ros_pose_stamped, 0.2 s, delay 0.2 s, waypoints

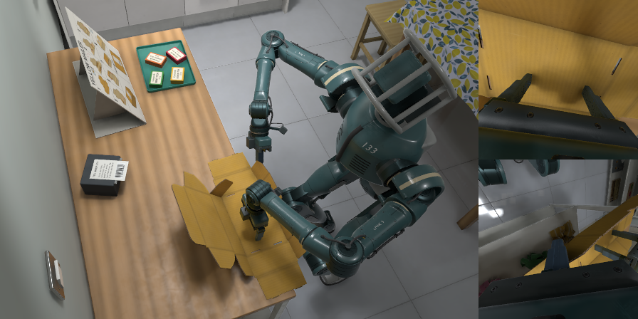R 366 -133 822, 13 56 -82, -1 83 56, 0. L 470 64 815, 1 0 -100, -2 100 0, 99. Base. Camera 795 597 2120, -24 -50 -83, -94 34 6
right_pose: {position: {x: 0.3664, y: -0.1328, z: 0.8219}, orientation: {x: 0.015, y: 0.954, z: 0.293, w: 0.065}}
right_gripper: {position: 0.0000}
left_pose: {position: {x: 0.4698, y: 0.0637, z: 0.8147}, orientation: {x: -0.008, y: 1.000, z: 0.000, w: 0.004}}
left_gripper: {position: 0.0989}
base: {forward: 0.0000, left: 0.0000, turn_left: 0.000}

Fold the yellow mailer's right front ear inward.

right_pose: {position: {x: 0.4017, y: -0.1219, z: 0.8249}, orientation: {x: -0.005, y: 0.954, z: 0.294, w: 0.055}}
left_pose: {position: {x: 0.4679, y: 0.0653, z: 0.7969}, orientation: {x: -0.005, y: 1.000, z: 0.002, w: 0.002}}
left_gripper: {position: 0.0996}
base: {forward: -0.0002, left: -0.0002, turn_left: 0.000}
